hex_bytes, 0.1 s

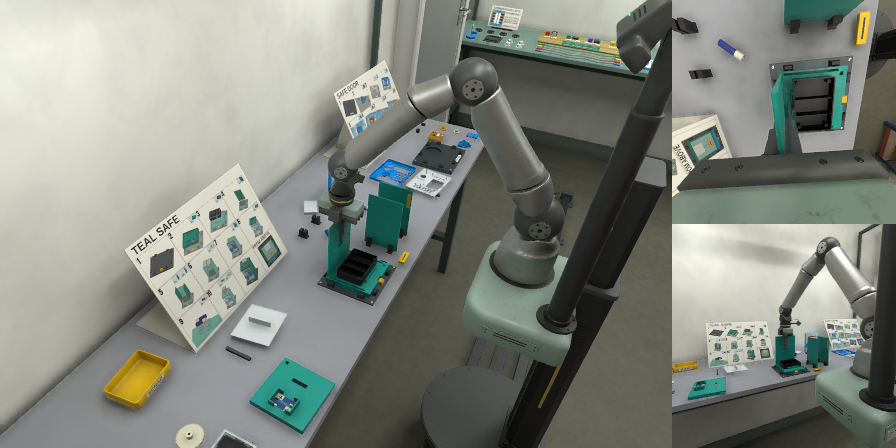R 38 868 1075, 0 100 0, 89 0 -46, 3. Camera 989, 2 61 79, 100 -3 0

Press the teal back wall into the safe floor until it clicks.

800800800800800800FFF
